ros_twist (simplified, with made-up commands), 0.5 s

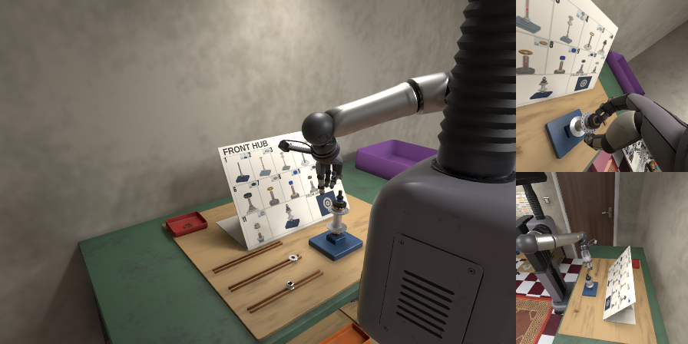R 409 -310 205, 0 -1 -100, 21 -98 1, 33, tips 13 17 104, 20 62 105, 5 62 105, -8 34 55. Base. Camera -14 341 549, 67 -65 -37, -70 -72 -1

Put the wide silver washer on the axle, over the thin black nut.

twist: {linear: {x: 0.039, y: 0.108, z: -0.149}, angular: {x: -0.01, y: 0.01, z: 1.51}}
gripper: {position: 0.033}
thumb: {thumb_x: 0.000, thumb_y: 0.000, thumb_z: 0.000}
index: {index_x: 0.000, index_y: 0.000, index_z: 0.000}
middle: {middle_x: 0.000, middle_y: 0.000, middle_z: 0.000}
ring: {ring_x: 0.000, ring_y: 0.000, ring_z: 0.000}
cmd_vel: {linear: {x: 0.000, y: 0.000}, angular: {z: 0.000}}
